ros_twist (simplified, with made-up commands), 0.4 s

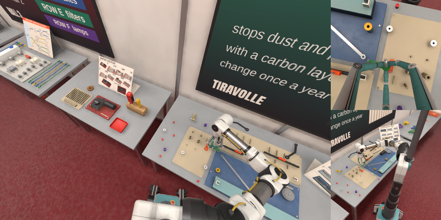R 482 -299 79, -23 3 -97, 61 78 -12, 11, tips 0 -8 198, 8 5 198, -15 10 198. Base. Camera 48 0 1179, 55 8 -83, 13 -99 -1

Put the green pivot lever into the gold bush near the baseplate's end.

twist: {linear: {x: -0.204, y: -0.038, z: -0.007}, angular: {x: 0.38, y: 0.79, z: -0.97}}
gripper: {position: 0.000}
thumb: {thumb_x: 0.000, thumb_y: 0.000, thumb_z: 0.000}
index: {index_x: 0.000, index_y: 0.000, index_z: 0.000}
middle: {middle_x: 0.000, middle_y: 0.000, middle_z: 0.000}
cmd_vel: {linear: {x: 0.000, y: 0.000}, angular: {z: 0.000}}
